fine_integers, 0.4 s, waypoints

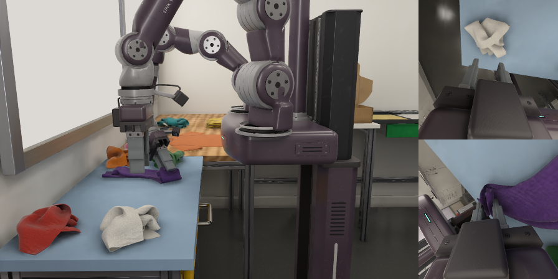R 317 -68 834, -45 59 -67, 40 -54 -74, 22. L 328 300 952, 0 0 -100, 0 -100 0, 42. Base. Camera 183 993 1136, 0 -98 -19, -100 0 -1
31654,-6844,83359,-22103,-7339,3414,2198,32829,30015,95214,31378,17,-8,4247,0,0,0

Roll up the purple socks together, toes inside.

32542,-7951,84121,-22082,-7337,3411,2198,32845,30012,95208,31373,17,-4,4247,9,-6,-2
